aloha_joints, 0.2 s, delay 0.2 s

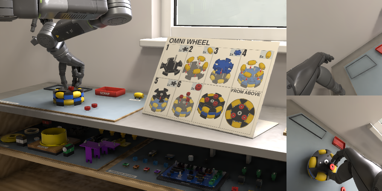R joints 93 35 -110 122 -140 80 -75, 441 -104 84, 0 1 -100, 99 -11 0, 31, tips 15 24 124, 24 70 126, 7 70 125, -10 41 64, -22 40 58. L joints 73 25 -39 93 38 -103 37, 589 162 285, 0 0 -100, -100 0 0, 96, tips 15 12 123, 21 -106 124, 4 -106 125, -13 -107 122, -28 -104 102. Torso joints 251. Base. Camera -662 -1024 361, 86 47 -22, 48 -88 -1
[1.269, 0.429, -0.675, 1.627, 0.664, -1.799, 0.651, 1.00, 0.015, 0.012, 0.123, 0.021, -0.106, 0.124, 0.004, -0.106, 0.125, -0.013, -0.107, 0.122, -0.028, -0.104, 0.102, 1.615, 0.610, -1.921, 2.130, -2.450, 1.391, -1.307, 0.32, 0.015, 0.024, 0.124, 0.024, 0.070, 0.126, 0.007, 0.070, 0.125, -0.010, 0.041, 0.064, -0.022, 0.040, 0.058, 0.251, 0.000, 0.000, 0.000]

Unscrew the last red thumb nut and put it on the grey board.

[1.267, 0.430, -0.674, 1.628, 0.665, -1.798, 0.651, 1.00, 0.015, 0.012, 0.123, 0.021, -0.106, 0.124, 0.004, -0.106, 0.125, -0.013, -0.107, 0.122, -0.028, -0.104, 0.102, 1.604, 0.329, -1.875, 1.862, -2.053, 1.828, -0.574, 0.32, 0.015, 0.024, 0.124, 0.024, 0.069, 0.126, 0.007, 0.070, 0.125, -0.010, 0.041, 0.065, -0.021, 0.040, 0.059, 0.252, 0.000, 0.000, 0.000]
